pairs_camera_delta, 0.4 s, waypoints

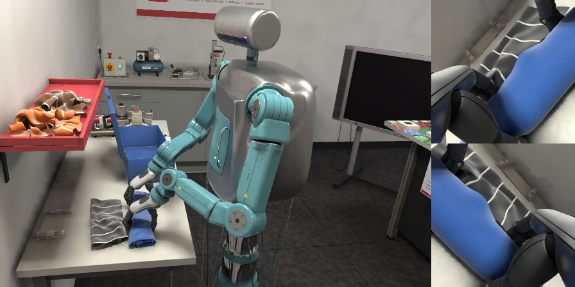R -281 226 1406, -6 92 38, -95 7 -31, 52, tips 15 12 125, 21 79 126, 4 79 125. L -249 286 1261, -6 93 37, 100 4 6, 51, tips 15 -12 125, 21 -78 126, 4 -78 125. Base. Camera 768, 6 -93 -37

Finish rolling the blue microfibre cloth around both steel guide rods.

R: position x=+1 y=+0 z=+0 rotation rx=-0.2 ry=-0.2 rz=+0.4 grip=-20 thumb thumb_x=+0 thumb_y=+10 thumb_z=-1 index index_x=+0 index_y=-11 index_z=-1 middle middle_x=+0 middle_y=-7 middle_z=-1 | L: position x=+0 y=+0 z=+0 rotation rx=-0.2 ry=-0.1 rz=+0.2 grip=-19 thumb thumb_x=+0 thumb_y=-10 thumb_z=-1 index index_x=-1 index_y=+10 index_z=-1 middle middle_x=+0 middle_y=+7 middle_z=-1 | base forward=-1 left=+0 turn_left=+0.0
